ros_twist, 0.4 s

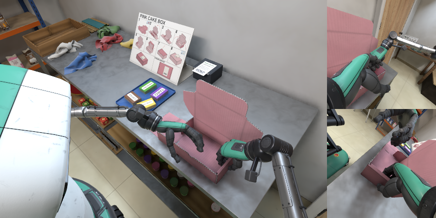R 510 -111 832, 0 1 -100, -9 100 1, 8, tips 16 38 122, 21 62 125, 4 61 124, -12 63 121, -27 61 109. L 409 -18 937, -28 -78 -56, -88 44 -18, 65, tips 15 -6 125, 21 -86 125, 4 -86 125, -12 -85 121, -28 -88 109. Base. Camera 136 -258 1510, 45 55 -71, 70 -70 -10

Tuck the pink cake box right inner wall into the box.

right_twist: {linear: {x: 0.000, y: 0.000, z: 0.000}, angular: {x: 0.00, y: 0.00, z: 0.00}}
right_gripper: {position: 0.000}
right_thumb: {thumb_x: 0.002, thumb_y: 0.009, thumb_z: -0.007}
right_index: {index_x: -0.001, index_y: -0.004, index_z: -0.003}
right_middle: {middle_x: 0.001, middle_y: -0.004, middle_z: 0.000}
right_ring: {ring_x: 0.000, ring_y: -0.004, ring_z: -0.002}
right_little: {little_x: 0.000, little_y: 0.000, little_z: 0.000}
left_twist: {linear: {x: -0.068, y: -0.143, z: 0.003}, angular: {x: -0.20, y: -0.13, z: -0.56}}
left_gripper: {position: 0.049}
left_thumb: {thumb_x: 0.000, thumb_y: -0.024, thumb_z: 0.000}
left_index: {index_x: 0.000, index_y: 0.015, index_z: 0.000}
left_middle: {middle_x: 0.000, middle_y: 0.005, middle_z: 0.000}
left_ring: {ring_x: 0.000, ring_y: 0.000, ring_z: 0.000}
left_little: {little_x: 0.000, little_y: 0.000, little_z: 0.000}
cmd_vel: {linear: {x: 0.000, y: 0.000}, angular: {z: 0.000}}
